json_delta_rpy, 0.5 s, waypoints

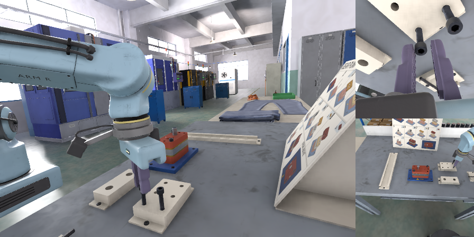R 76 -565 68, 0 -1 -100, -50 -87 0, 17. Camera -171 -785 237, 87 46 -18, 45 -89 -8

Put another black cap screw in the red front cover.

{"arm": {"position": {"x": 0.1, "y": -0.5, "z": -0.2}, "grip": 0.00}}
